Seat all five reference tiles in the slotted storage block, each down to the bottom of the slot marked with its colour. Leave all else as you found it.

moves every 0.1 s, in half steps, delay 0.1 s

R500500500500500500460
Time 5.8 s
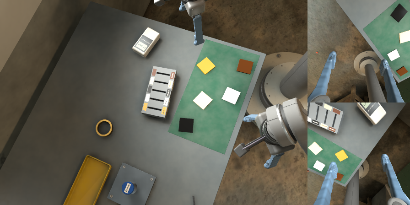C572 R501704375500600500468500595124e528636454 L546705278500600500468500595124e619651240

R500504500499500503460
R501508497497498505460
R506518492494494513500
R511528484490490520460
R519540475484488528464
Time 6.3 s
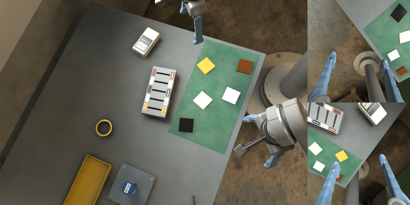C572 R501705375498600499467500594098e528637455 L546705278500600500468500595124e619651240

R525550467482486533500
R532558458479484539500
R537562452478482541500
R540566449476480542500
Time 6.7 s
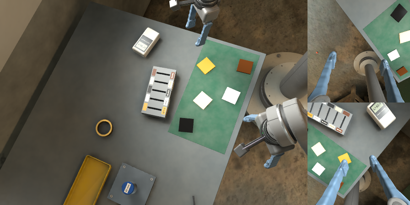C572 R505712370481598489460502592062e531645459 L546705278500600500468500595124e619651240

R541566446476480542500
R540566449476480542500
R537562454476482542500
R530558463477482539500
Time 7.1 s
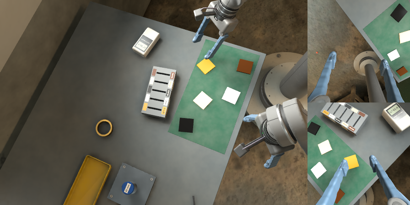C572 R511723362461589475450502587062e536658461 L546705278500600500468500595124e619651240

R523550473478484537500
R517540482483486531500
R511530490489490523500
R505520496492494513500
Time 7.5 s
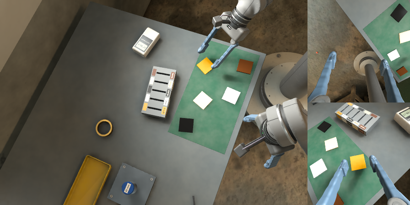C572 R515732356447575461442501581062e543669464 L546705278500600500468500595124e619651240

R502512499496496508500
hold
hold
R500500500
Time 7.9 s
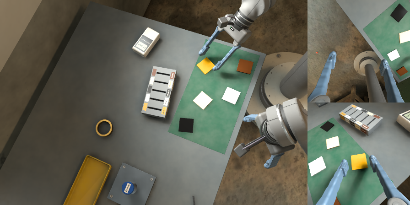C572 R516734356443571457440500580062e546672465 L546705278500600500468500595124e619651240

hold
R500502500
R500508500
R499516498
R499520498
R499520498
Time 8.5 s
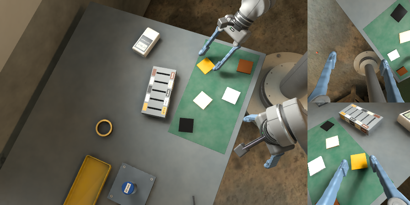C572 R516735356443571457439500580062e546672465 L546705278500600500468500595124e619651240

R500516500
R500512500500500500481
R500510500
hold
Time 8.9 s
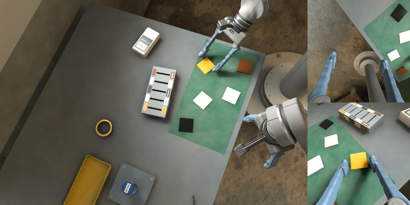C572 R516738356443570457439500580061e547673465 L546705278500600500468500595124e619651240

hold
hold
hold
R499510503500500500493
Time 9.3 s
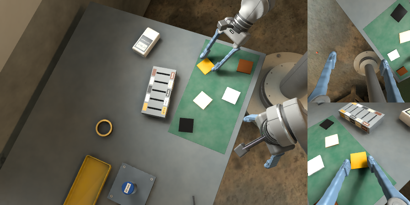C572 R516738355444570457439500579048e547673465 L546705278500600500468500595124e619651240

hold
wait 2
R499502503
R497492503501500497500e492488501
R497474503498504494500e488484502
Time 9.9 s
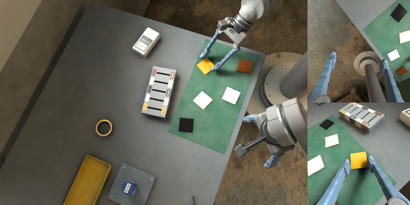C572 R516738355443570457439500579048e547674465 L546705278500600500468500595124e619651240

R496456499495510491500e486480502
R489446493487522481500
R479444488482534470500
R468448479474544460500
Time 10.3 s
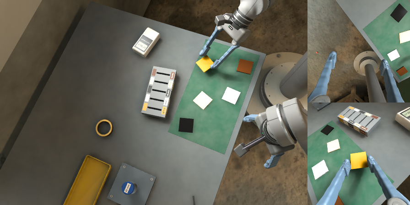C572 R515731355445572458446507584048e545671465 L546705278500600500468500595124e619651240

R457454472470552455500
R448460463467556452504
R439464455467558450500e478490453
R432468449466558448500
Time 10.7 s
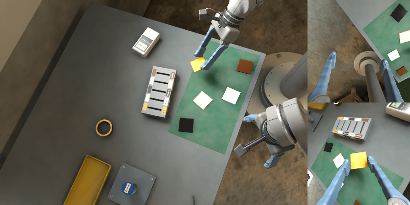C572 R508724350452578460476532592048e543670461 L546705278500600500468500595124e619651240

R430472447466558448500
R429478445466558448500
R431482445465558451500
R431486445465558451500
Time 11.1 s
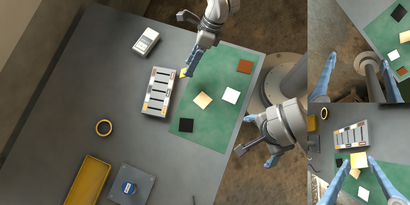C572 R496720342463583459519550585048e539668451 L546705278500600500468500595124e619651240

R433490444465558451500
R433494444465558451500
R435498444465558451500
R433500444467560450500
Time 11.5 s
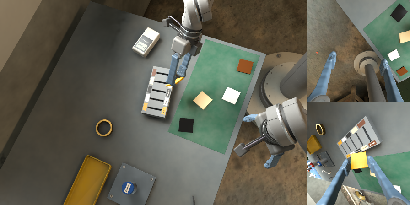C572 R485718333473584453559553561048e537669441 L546705278500600500468500595124e619651240

R435502444467560450500
R437504443465560451500
R439508444465560451500
R446514451465560451500
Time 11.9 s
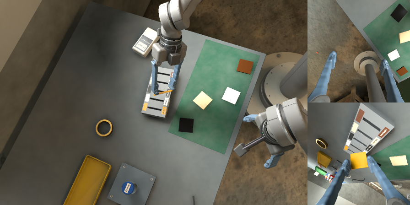C572 R475719323480581445588540527048e537668428 L546705278500600500468500595124e619651240

R454516456467558452500
R466518467468554456500
R477518476472548461500
R487516485479538469500
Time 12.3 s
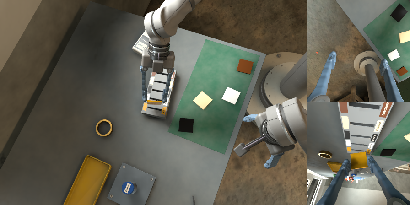C572 R467721317483575436598515491048e538668417 L546705278500600500468500595124e619651240

R495512491484526478500
R497508497
R500506500496508495500
hold
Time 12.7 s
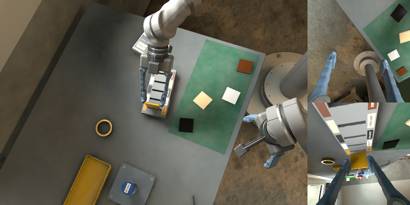C572 R466723315482571432597502477048e539669415 L546705278500600500468500595124e619651240

hold
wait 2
R500500500
R501504497501498497500
R501506497
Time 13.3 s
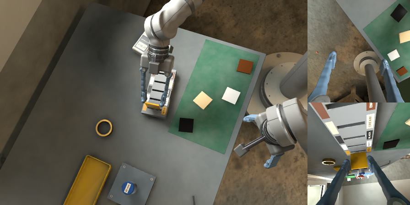C572 R466723315482571432597502475048e540670415 L546705278500600500468500595124e619651240

R501508497
R501508497502500499500
R502508499
hold
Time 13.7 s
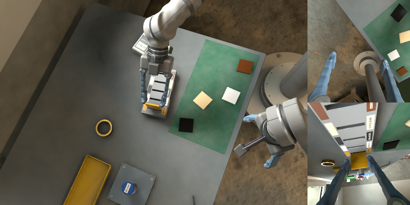C572 R467725315483572433597501476048e540669414 L546705278500600500468500595124e619651240

R500506500
R500506500
R500506500
R500508500
